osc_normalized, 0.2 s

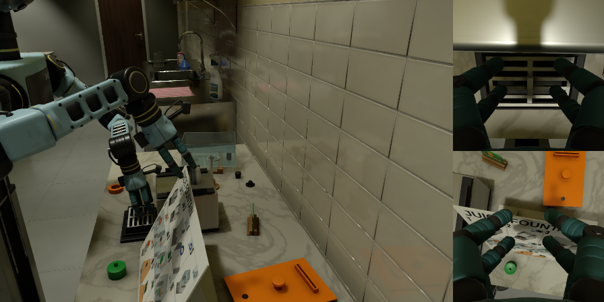R 472 -271 1089, 46 8 -88, 18 -98 0, 34, tips 19 -25 131, 19 25 131, -19 25 131, -19 -25 131. L 355 0 831, 21 -1 -98, 0 -100 1, 54, tips 19 35 131, 19 -35 131, -19 -35 131, -19 35 131. Base. Camera 430 -1022 1423, 18 91 -38, 98 -20 -1

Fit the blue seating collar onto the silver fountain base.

[0.000, 0.000, 0.000, 0.000, 0.000, 0.000, 0.39, 0.000, 0.000, 0.000, 0.000, 0.000, 0.000, 0.000, 0.000, 0.000, 0.000, 0.000, 0.000, -0.023, 0.176, 0.078, 0.002, 0.015, -0.014, -0.02, 0.000, 0.000, 0.000, 0.000, 0.000, 0.000, 0.000, 0.000, 0.000, 0.000, 0.000, 0.000, 0.000, 0.000, 0.000]
